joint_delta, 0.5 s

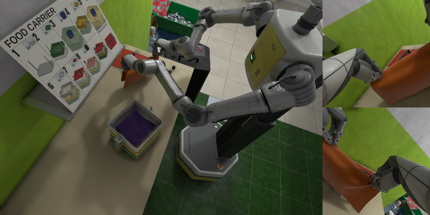R joints 36 50 -69 119 -5 -96 103, 608 -257 987, 30 -16 -94, 83 -45 34, 0, tips 17 39 135, 25 54 135, 7 54 136, -11 52 131. L joints 48 12 -49 75 29 -41 19, 756 -104 988, 25 -24 -94, -68 65 -34, 0, tips 17 -44 135, 25 -52 135, 7 -54 137, -11 -51 131. Torso joints 861. Base. Camera 618 697 1817, -8 -55 -83, -99 -7 14

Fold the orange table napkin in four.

Rt502521492i497488496m499494497r500500500 Lt502481492i497508496m499508496r500500500 B500500500
